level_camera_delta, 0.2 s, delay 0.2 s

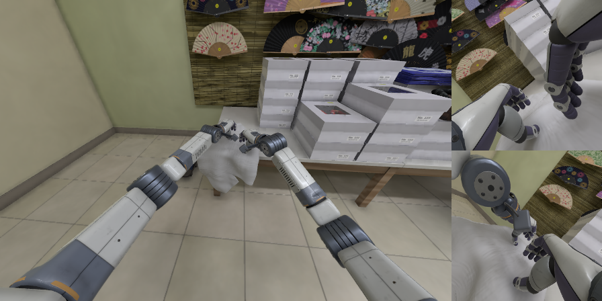R 89 394 624, -18 85 49, -29 -53 80, 47, tips 18 12 125, 21 74 126, 4 74 125, -12 75 122, -27 77 109. L 35 396 748, 26 79 55, -34 61 -71, 44, tips 18 -15 125, 21 -74 126, 4 -74 125, -13 -75 121, -28 -77 109. Base. Head 5 34. Camera 774, 0 57 83, 100 0 0

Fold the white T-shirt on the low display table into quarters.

R504469501490502497505t498501499i500504500m500505500r500505500l500505500 L441466481510508493548t498523500i500474500m500475500r500477501l500479497 B500500500
